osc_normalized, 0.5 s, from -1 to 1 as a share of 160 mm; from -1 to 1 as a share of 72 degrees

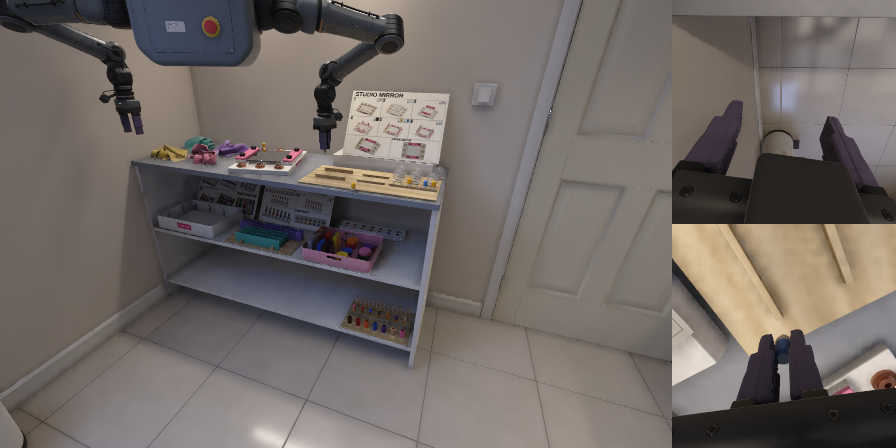R 272 -357 936, -1 0 -100, -76 65 1, 15. L 301 450 991, 0 0 -100, -53 -85 0, 76. Base. Camera -1108 -375 1239, 90 -2 -44, -2 -100 1

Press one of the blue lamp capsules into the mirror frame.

[0.645, 0.384, 0.003, -0.003, 0.000, 0.071, 1.00, 0.000, 0.000, 0.000, 0.000, 0.000, 0.000, -0.63, 0.000, 0.000, 0.000]
